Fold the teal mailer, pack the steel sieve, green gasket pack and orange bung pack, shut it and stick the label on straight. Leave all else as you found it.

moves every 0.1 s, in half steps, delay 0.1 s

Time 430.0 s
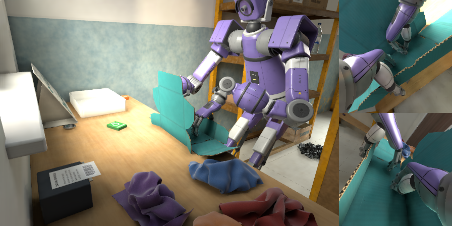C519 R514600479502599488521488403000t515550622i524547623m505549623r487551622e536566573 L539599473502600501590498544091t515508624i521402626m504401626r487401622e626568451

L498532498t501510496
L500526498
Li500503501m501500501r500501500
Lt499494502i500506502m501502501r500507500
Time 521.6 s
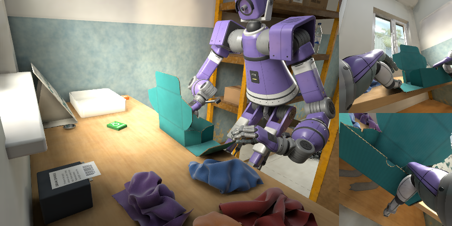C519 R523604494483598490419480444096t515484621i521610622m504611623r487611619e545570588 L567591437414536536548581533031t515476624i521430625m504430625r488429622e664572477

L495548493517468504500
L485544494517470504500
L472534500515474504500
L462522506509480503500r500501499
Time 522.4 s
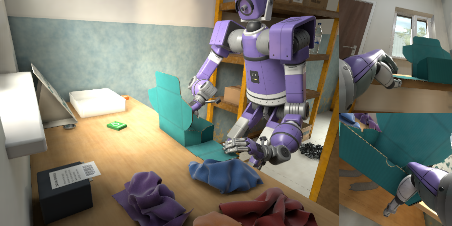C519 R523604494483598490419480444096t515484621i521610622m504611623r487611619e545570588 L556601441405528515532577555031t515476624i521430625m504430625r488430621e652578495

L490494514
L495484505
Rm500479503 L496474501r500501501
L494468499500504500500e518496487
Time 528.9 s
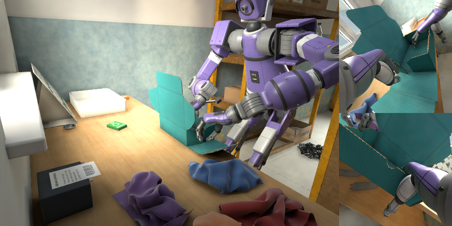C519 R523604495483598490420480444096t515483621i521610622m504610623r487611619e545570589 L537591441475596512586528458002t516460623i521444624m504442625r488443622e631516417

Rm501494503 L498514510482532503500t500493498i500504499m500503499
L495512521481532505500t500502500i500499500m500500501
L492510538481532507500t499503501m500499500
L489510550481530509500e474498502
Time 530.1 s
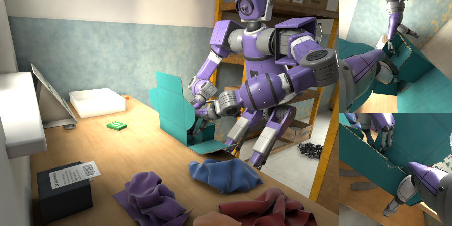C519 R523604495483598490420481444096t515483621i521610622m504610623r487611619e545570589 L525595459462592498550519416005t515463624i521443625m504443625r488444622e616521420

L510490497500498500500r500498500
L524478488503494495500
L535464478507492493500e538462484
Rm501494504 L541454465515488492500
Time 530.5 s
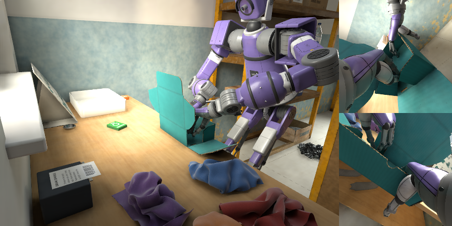C519 R523604495483598490420481444096t515483621i521610622m504610623r487611619e545570589 L528592457463593498553519417005t515463624i521443625m504443625r487442622e620516418

L542450457525486492500t500502500i500498500m500498500r500498500
L556454455531484493500t500504500i500497500m500497500r500497500
L574464454534484497500t500502500i500499500m500499500r500499500
L593474459536484499500t500506500i500495500m500495500r500495500
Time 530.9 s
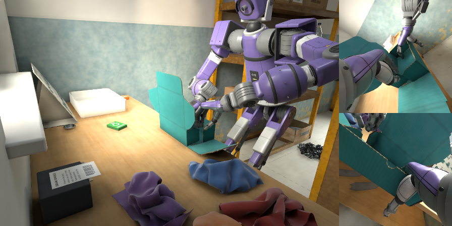C519 R523604495483598490420480444096t515484621i521610622m504610624r487611619e545570589 L540581449467594511562531428009t515465624i521441625m504441625r487440622e639515417

L602484468536484500500t500502500i500498500m500498500r500499500
L580492480527486502500t500507500i500493500m500493500r500494500
Rm501495502 L547502491514492502500
L522508499506496501500
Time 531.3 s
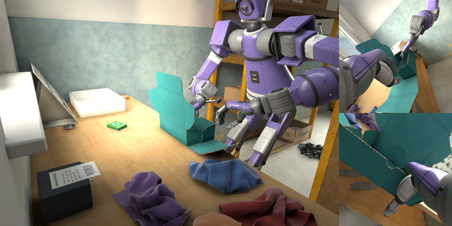C519 R523604495483598490420480444096t515483621i521610622m504610624r487611619e545570589 L558577445463589527569546443019t514470624i521436625m504436625r487436622e656514420

L518510499504496501500
L518508499504496501500
L518506501507496503500
L518506501507496503500
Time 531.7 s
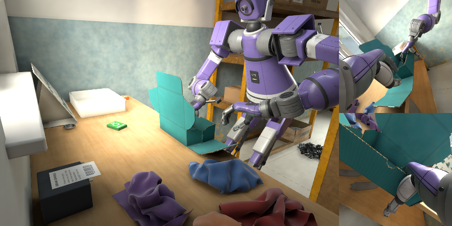C519 R523604495483598490420481444096t515483621i521610622m504610623r487611619e545570589 L563579445461587529570548447024t514473624i521433625m504433625r487433622e660513421

L518508499504496501500
L518508499504498501500
L518508499505498503500t501501500i500499500m500499500r500499500
L516510502505496503500t501503500i500497500m500497500r500497500
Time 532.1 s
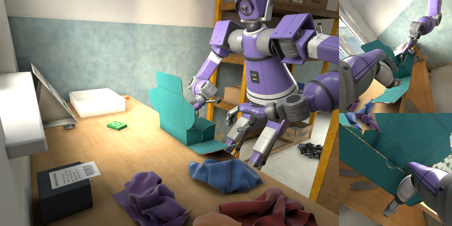C519 R523604495483598490420481444096t515484621i521610622m504610623r487611619e545570589 L567580445458585531570552450025t514473624i521433625m504433625r487433622e665515424

L515514504505496503500e527526518
L516518502503496506500e530532522
L518520499503496506500e528530522
L518520501503496506500e525524520
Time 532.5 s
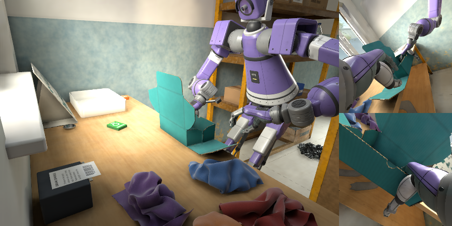C519 R523604495483598490420481444096t515483621i521610622m504610623r487611619e545570589 L571582446454583532569556454030t515476624i521431625m504430625r487430622e670520428

L516516502503494506500e521520519
L517518504503494506500e521520519
L517518504503496506500e519522519
L515518504505496505500e519524521
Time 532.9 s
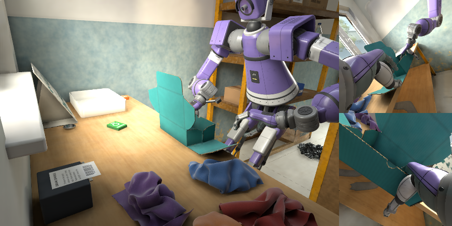C519 R523604495483598490420481444096t515483621i521610622m504610623r487611619e545570589 L575586447450580532568560457030t515476624i521431625m504430625r487430622e675525432

L514522502505496505500e518530526
L514550500506494511500e517572548
L512582502509492517500e510618579
L507604503511490517500e488636593
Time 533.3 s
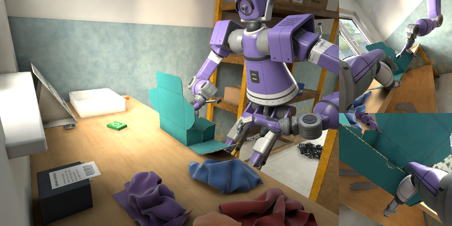C519 R523604495483598490420481444096t515484621i521610622m504610623r487611619e545570589 L578594447442575533565566463030t515476624i521430625m504430625r487430622e678540443

Rm501494503 L498610500508492515500e461626589
L479600497506494511500e438608572
L458578490505496507500e423578542
L445546484
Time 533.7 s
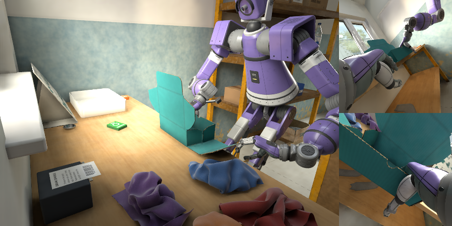C519 R523604495483598490420481444096t515483621i521610622m504611623r487611619e545570589 L576615447433566534559575470030t515476624i521430625m504430625r487430622e666563458

L446518480500500500500
L465504485500500500500
L487502494
hold
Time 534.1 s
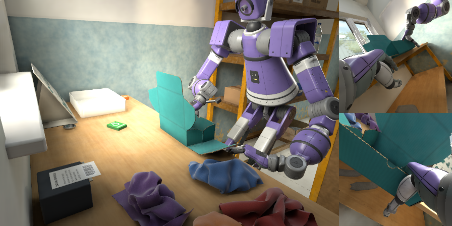C519 R523604495483598490420481444096t515484621i521610622m504610623r487611619e545570589 L567619444432564534558576471030t515476624i521430625m504430625r487430622e658566456

L498500498
L498498498
L498480498
L498458498
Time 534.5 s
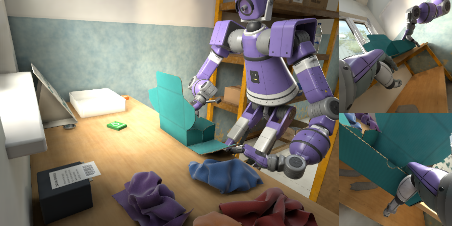C519 R523604495483598490420481444096t515484621i521610622m504610623r487611619e545570589 L567617444432565534558576471030t515476624i521430625m504430625r487430622e659566456

L494446499500504500500
L490442502500506500500
Rm501493504 L482440501500508500500e512476474
L476444504502510500500m500499500e499478470
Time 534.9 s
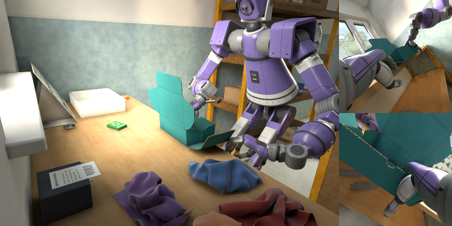C519 R523604495483598490420481444096t515483621i521610622m504611623r487611619e545570589 L565605445433565536557576468030t515476624i521430625m504432625r487430622e664561453

L464448501502514500500e481484467
Rm501493503 L457454498500516500500e467490467
L469472499500512500500m500497500
L488490498i500499501m500497501
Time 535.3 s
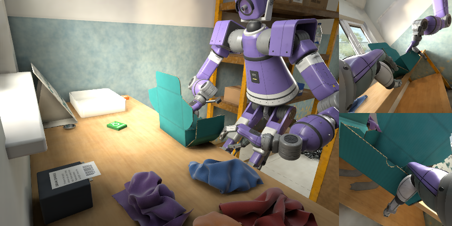C519 R523604494483598490420481444096t515484621i521610622m504612624r487611619e545570589 L558595445437565543554576463030t515476624i521432625m504431625r487430622e659559446

hold
Rm501490502 Li500498501
L494500499500502500500
Rm501489502 L474488492500512500500
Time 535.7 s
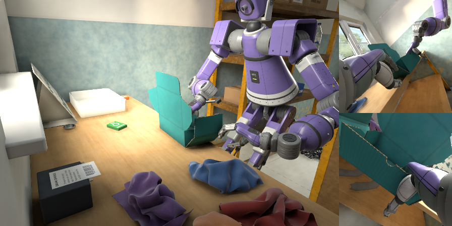C519 R523604494483598490420481444096t515483621i521610622m504613623r487611619e545570589 L558595445438565544553576463031t515476624i521431626m504429626r487430622e658559446

L453474485500522500500
Ri501500500m501488503 L446470488500528500500m500501500
Rm501488504 L449472498500530500500i501497500
Rm501488504 L450472504500530500500
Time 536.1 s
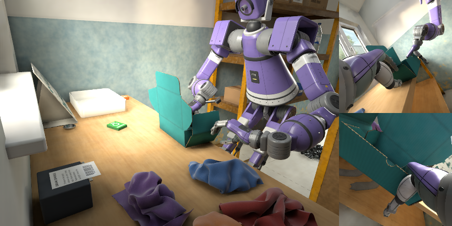C519 R523604494483598490420481444096t515483621i521610622m504612622r487611619e545570589 L549589443447564555545577454030t515476624i521432625m504430626r487430622e642558440

Rm500487504 L449474508500528498500
L449480512500526498500i500497500
Rm500486504 L452486517500524498500
L457490525498518498500
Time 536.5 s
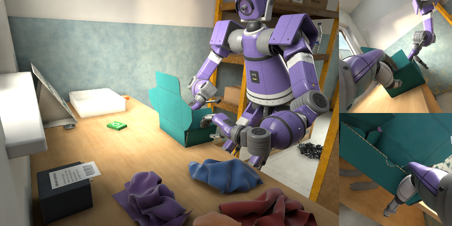C519 R523604494483598490420481444096t515483621i521610622m504612623r487611619e545570588 L539584446459564565535577446031t515476624i522430625m504430626r487430622e623556438

Rm501486504 L466494531495508497500
Rm501486504 L476496528491504495500i499500500e493496497
Rm501485504 L483500523489502496500i500501500e501494494
L488502516485500492500i500502500m500499500
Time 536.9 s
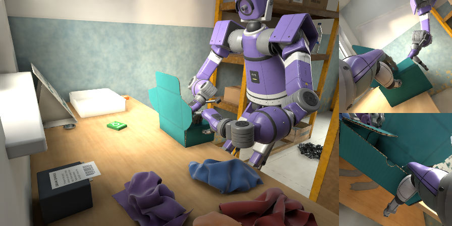C519 R523604494483598490420481444096t515483621i521610622m504612623r487611619e545570588 L534583452464569563534572440031t515476624i521429625m504430625r487430622e619554437

L492502513480500487500
Rm501485503 L493504509473500484500
Rm501484503 L493504507469498484500
L497504505480498489500
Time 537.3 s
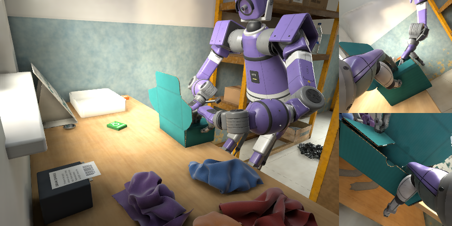C519 R523604494483598490420481444096t515484621i521610622m504611623r487611619e545570589 L533584454472583549541556428031t515476624i521430625m504430625r487430622e621551434

R503522504 L498502500491500495500
hold
Lt499500501
L498504500
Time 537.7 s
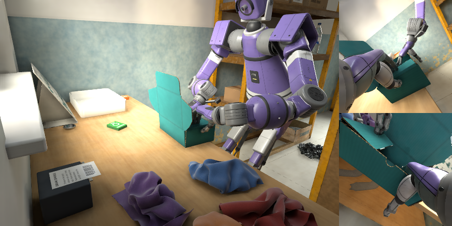C519 R523604494483598490420481444096t515484621i521610622m504611623r487611619e545570588 L533584454474585545542552426031t515476624i521430625m504430625r487430622e621551434

Rm500484503 L498510500495500497500
L496516503489500494500m500501500
L496518503484500490500
L496520503482500489500t500500499
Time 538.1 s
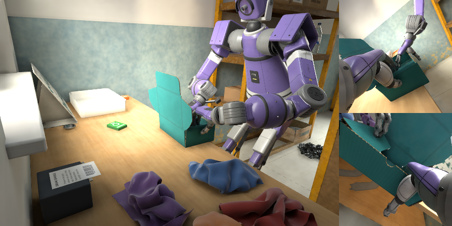C519 R523604494483598490420481444096t515484621i521610622m504611623r487611619e545570588 L533586454477589539544545423031t514477625i521430625m504430625r487430622e621550433

Rm501484504 L496524503480500489500
L497526505478500487500
L495528505476500486500
Rm501483504 L493530505471500484500t501499500
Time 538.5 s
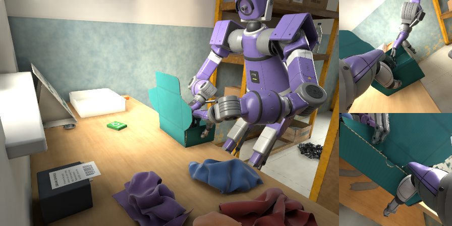C519 R523604494483598490420481444096t515484621i521610622m504611623r487611619e545570588 L532592454486596524548528417032t515477624i521430625m504430625r487430622e619548432

L495534507469500482500
L495534507469500482500i499500500e477486495
L496522503480500489500
L496508501
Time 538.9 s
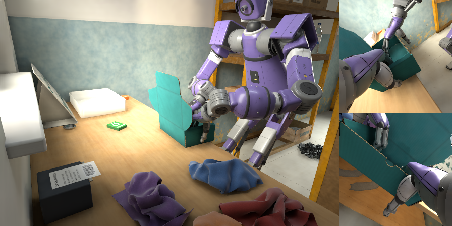C519 R523604494483598490420481444096t515484621i521610622m504611623r487611619e545570588 L532598455497600505550506413031t515476624i521430625m504430625r487430622e615546432

L498502498498500500500
hold
Lt500497500i500502500m500501500r500502500
L501502496502500500500t501485497i500508499m500505499r500505500
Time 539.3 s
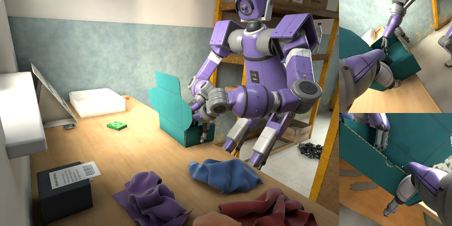C519 R523604494483598490420481444096t515484621i521610622m504611623r487611619e545570588 L532598455497600504550505413031t515476624i520430625m504430625r487430622e615546432

Rm500482503 L503502493504500501500t502474492i500515496m500508498
L503500491507500503500t503471490i500517495m500509497r501505499
L501498494507500503500t503473490i500517495m500510497r501506498
L501496494509500505500i500516495m500510497r501506498
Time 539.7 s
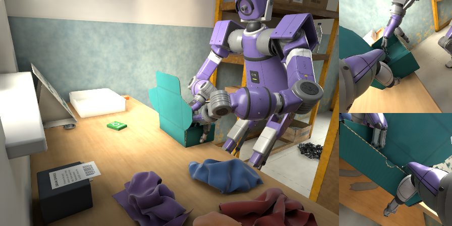C519 R523604494483598490420480444096t515484621i521610622m503610623r487611619e544570588 L533598453496600507550509414016t516466623i521436625m504435624r488435621e616546431

L501494496509500505500i499516495
L499494496507498505500t502478491i499516494m501509497r500504499
L499494496505500503500m501509497r500504499
Rm501483503 L498494498500500498500t502479492i500515495r500504499
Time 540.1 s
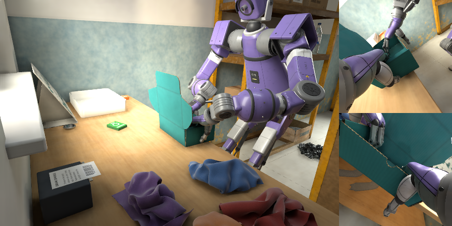C519 R523604494483598490420480444096t515484621i521610622m504610623r487611619e544570588 L533598453493599512549514414009t516463622i520439624m504438624r488437621e618547432

L496496501493500495500t502479492i500516495m500509497r500504499
L496498503489500494500
L497498505489500496500
L496498503491498497500t502477490i499516493m500509496r500504499
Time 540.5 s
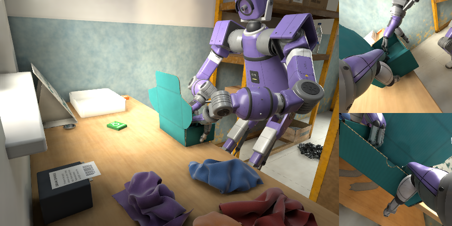C519 R523604494483598490420480444096t515484621i521610622m504610623r487611619e544570588 L533598453497600506549506413007t516462622i522441625m504440625r488439621e616546431

Rm501484504
L498496500500500500500
hold
hold
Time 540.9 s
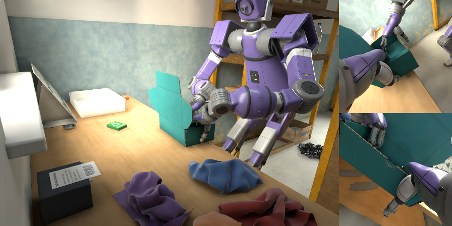C519 R523604494483598490420480444096t515484621i521610622m504610623r487611619e545570588 L533598453498600504550505413005t516462623i522442624m504441624r488441620e616546431

hold
Rm502484503 L496504501498500498500
L496510503
L498510502498500498500
L498512502498500498500
